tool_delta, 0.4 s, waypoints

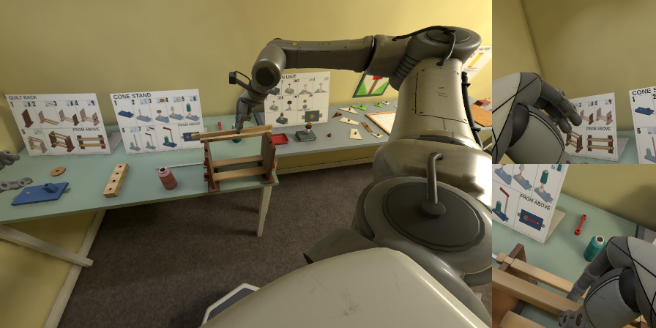R -28 364 515, -25 92 -30, -18 26 95, 4, tips 16 36 134, 17 64 136, 7 49 67, -11 47 60. L -554 311 268, -7 73 68, 59 58 -56, 45, tips 14 -20 134, 25 -81 135, 7 -81 135, -11 -82 132. Base. Head -30 47. Camera 635, 0 73 68, 100 0 0

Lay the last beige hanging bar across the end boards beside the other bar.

R470483527498499501496t502527489i505474488m500500500r500499500 L500500500500500500501t500500500i500500500m500499500 B500500500
